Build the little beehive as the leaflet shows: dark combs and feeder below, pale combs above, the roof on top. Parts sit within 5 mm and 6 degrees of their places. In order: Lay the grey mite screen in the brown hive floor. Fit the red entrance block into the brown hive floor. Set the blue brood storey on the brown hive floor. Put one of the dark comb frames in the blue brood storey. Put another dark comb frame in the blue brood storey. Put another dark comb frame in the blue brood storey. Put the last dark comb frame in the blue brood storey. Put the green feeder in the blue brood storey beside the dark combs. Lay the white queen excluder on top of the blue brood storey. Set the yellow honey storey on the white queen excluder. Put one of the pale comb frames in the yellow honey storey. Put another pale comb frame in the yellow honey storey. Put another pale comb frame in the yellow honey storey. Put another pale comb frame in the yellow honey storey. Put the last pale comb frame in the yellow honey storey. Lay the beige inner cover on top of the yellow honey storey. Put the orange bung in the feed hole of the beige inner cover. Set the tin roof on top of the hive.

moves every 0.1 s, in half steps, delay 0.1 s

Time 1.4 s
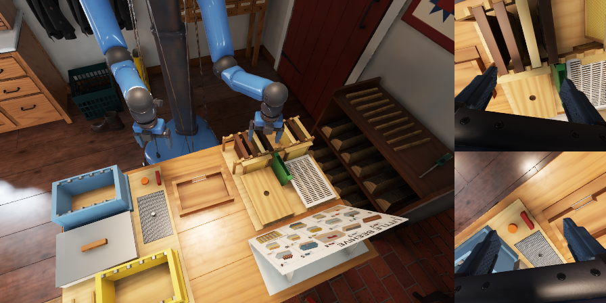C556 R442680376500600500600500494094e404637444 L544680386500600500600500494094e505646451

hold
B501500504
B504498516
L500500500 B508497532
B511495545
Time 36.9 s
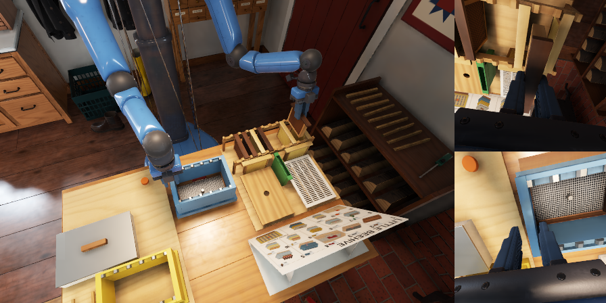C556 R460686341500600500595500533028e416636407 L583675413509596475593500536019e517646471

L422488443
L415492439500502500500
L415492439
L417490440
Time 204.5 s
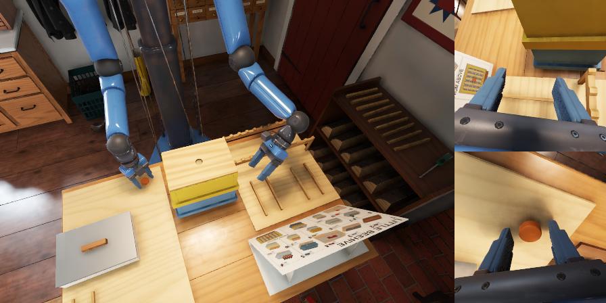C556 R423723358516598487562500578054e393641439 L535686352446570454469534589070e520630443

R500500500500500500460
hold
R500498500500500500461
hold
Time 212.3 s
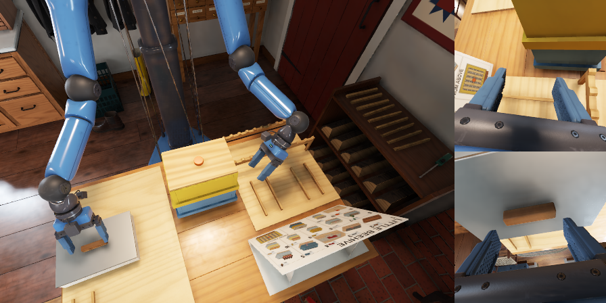C556 R397703290518586453593501537094e391629394 L535686352446570454469534589070e520630443

R503530503
R503534501502500499500
R501530502
R501518502
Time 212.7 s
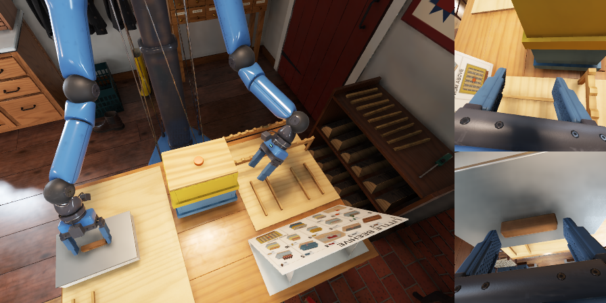C556 R398709290518587454593500537094e391628392 L535686352446570454469534589070e520630443

hold
hold
R501500502500500500460
R500500500500500500460
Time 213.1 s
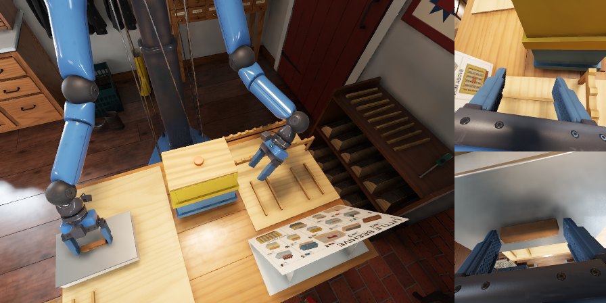C556 R398711291518587454593500537094e391627391 L535686352446570454469534589070e520630443

R500500500500500500460
hold
R498500501500500500460
R500498500500500500460
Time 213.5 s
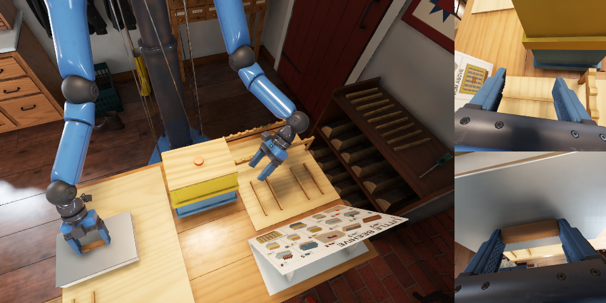C556 R398711291518587454593500537080e391627391 L535686352446570454469534589070e520630443

R500496500500500500490
R500476500500500500490
R500452500500500500490
R499426498
R501410502
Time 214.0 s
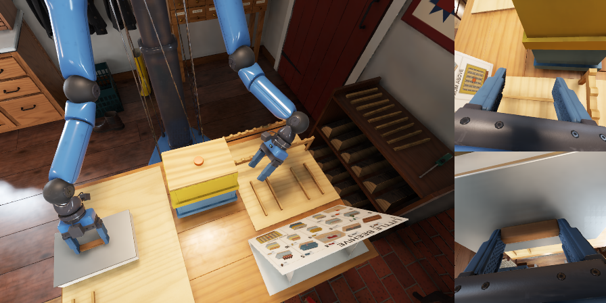C556 R398708291518587454593500536080e391629393 L535687352446570454469534589070e520630443

R500420500
R500444500
R499470498
hold
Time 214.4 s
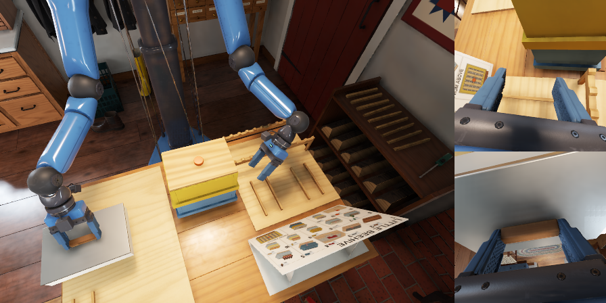C556 R398691291518587454593500537080e391631397 L535686353446570454469534589070e520630443

R500496500
hold
R501492502
R501472502
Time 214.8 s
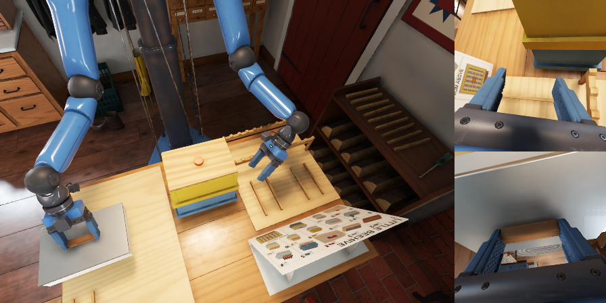C556 R397690290518587454593500537080e391631397 L535687352446570454469534589070e520630443

R501448502
R500422500
R501404502
R501392502
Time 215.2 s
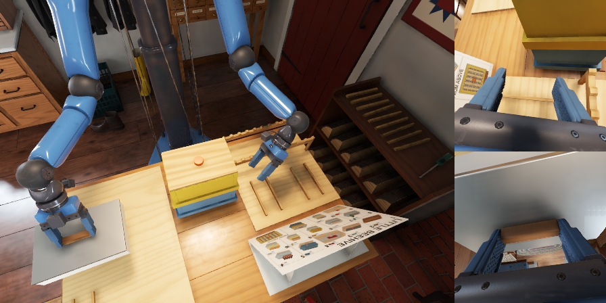C556 R398682291518587454593500537080e391631398 L535687352446570454469534589070e520630443

R506392504
R522398513
R541410526
R561432540
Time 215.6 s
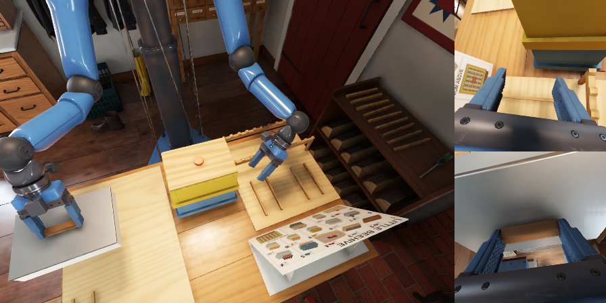C556 R400657292518587454593500536080e392630395 L535687352446570454469534589070e520630443

R578454551
R585472559
R587484560499502498500
R589488560
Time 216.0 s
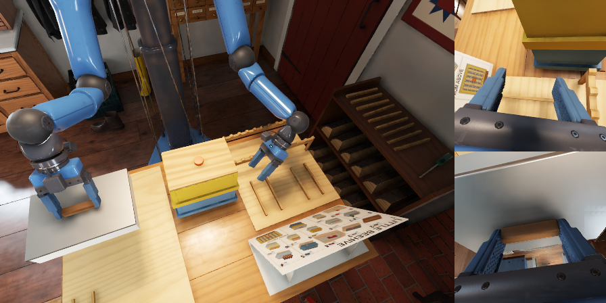C556 R415646302518587454593501536080e397632400 L535687352446570454469534589070e520630443

R589488560
R587488560500500500500
R587488558
R587488560
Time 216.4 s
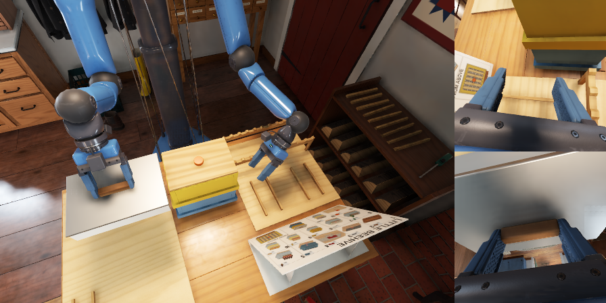C556 R435644315517587453594500535080e404635407 L535687352446570454469534589070e520630443

R587488560
R587486558499500498500
R587486558
R587488558500500500500
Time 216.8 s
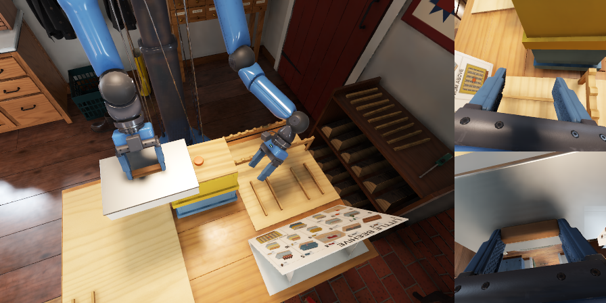C556 R455642328517587453594500534080e410636412 L535687352446570454469534589070e520630443

R587488558
R587486558502500499500
R581490556501502497500
R565502547
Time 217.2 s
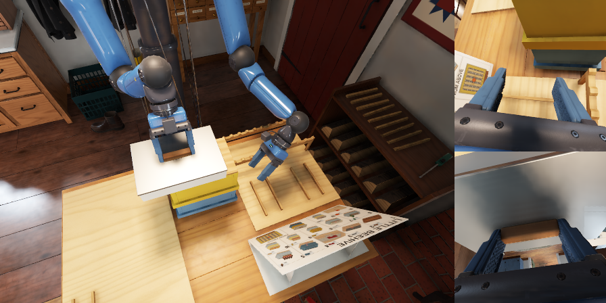C556 R474640341516587453594500533080e418634415 L535687352446570454469534589070e520630443

R546514535
R524530519
R506538506
R498526501
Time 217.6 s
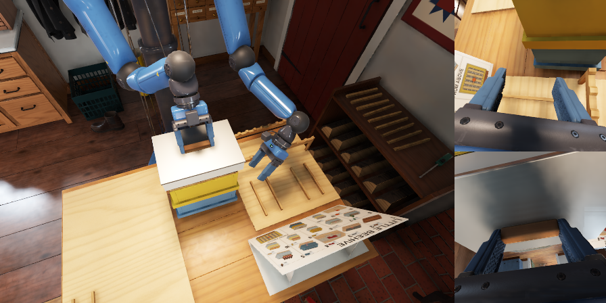C556 R485643348516587453595500532080e422634418 L535687352446570454469534589070e520630443

hold
hold
hold
R498510501498500501500
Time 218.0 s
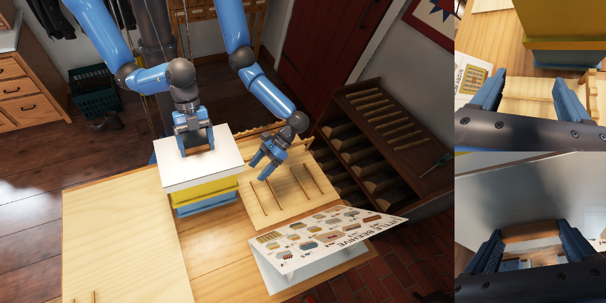C556 R485647348517587453595499533080e420635419 L535687352446570454469534589070e520630443

R498522501
R498528501
R498526501
R499522503
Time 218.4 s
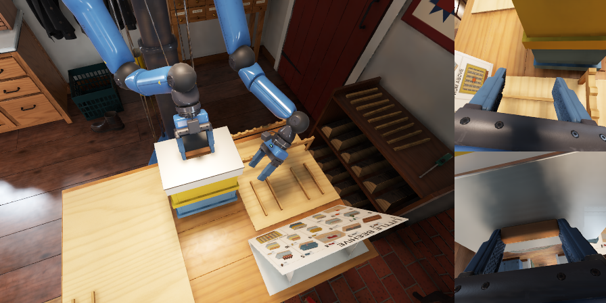C556 R485652348516586453595500533080e419636420 L535687352446570454469534589070e520630443

R499514503
R499504503
hold
hold
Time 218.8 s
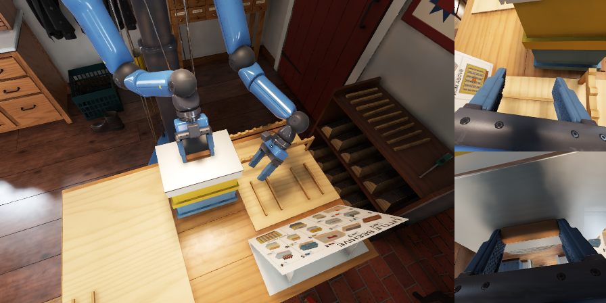C556 R485655348516587453595500533080e417636421 L535687352446570454469534589070e520630443

R500500500500500500512
hold
hold
hold
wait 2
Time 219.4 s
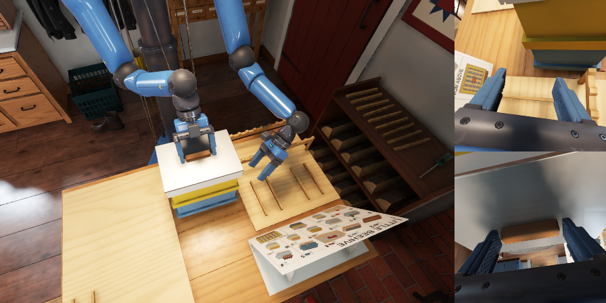C556 R485655348516587453595500533092e418636421 L535686352446570454469534589070e520630443

R498488501 L496488508
R498466501 L492470520
R496448506497500499500 L486456539
R486444515497500497500 L476448564
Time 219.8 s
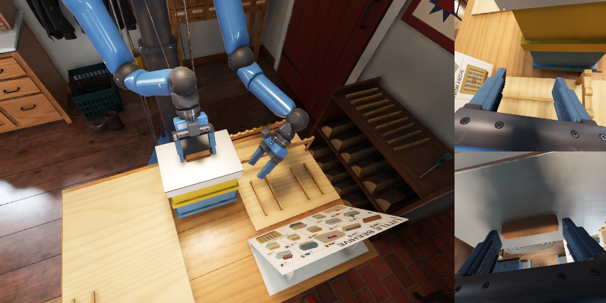C556 R485652348516587453595500533092e418636420 L534683354446570454469534589070e519632445

R470442530494500494500 L467448582
R451442547490500489500 L465456587
R440448557487500488500 L469472575
R437456561486500486500 L476494553
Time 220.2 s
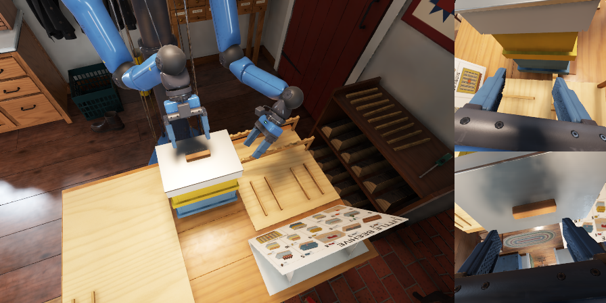C556 R479639354521583448594497533092e414637424 L529673370446570454469535589070e509638459

R446474551487500488500 L487508530
R463496532491500493500
R481508517497500497500 L500502500
hold
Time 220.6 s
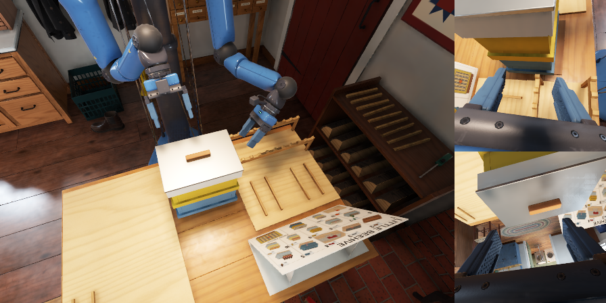C556 R467633366528576441594491534092e401641434 L525673379446570454469535589070e505640465

hold
hold
hold
hold
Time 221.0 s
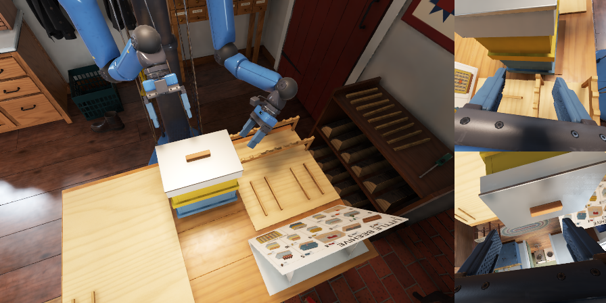C556 R466634366528576441594491534092e399641435 L526673378446570454469534589070e505640465

hold
hold
hold
hold
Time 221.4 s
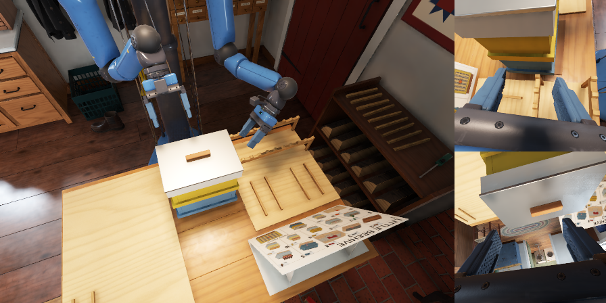C556 R466634366528576441594491534092e399641435 L525673378446570454469534589070e505640465

hold
hold
hold
hold
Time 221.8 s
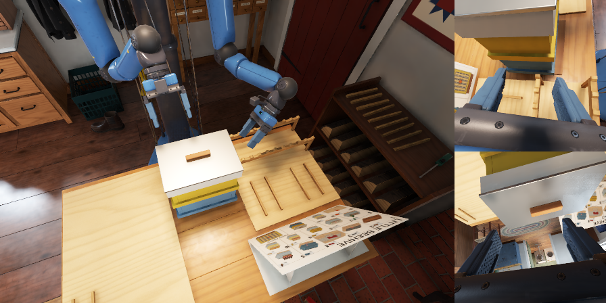C556 R466634366528576441594491534092e399641435 L525673378446570454469534589070e505640465

hold
hold
hold
hold
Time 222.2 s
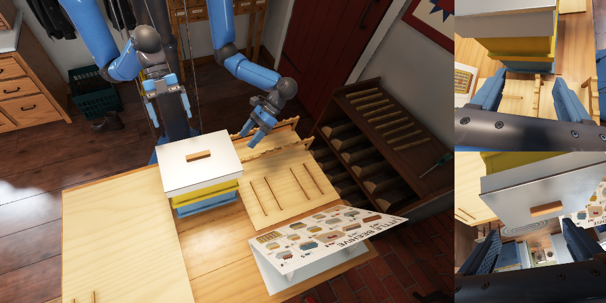C556 R466634366528576441594491534092e399641435 L525673378446570454469534589070e505640465

done
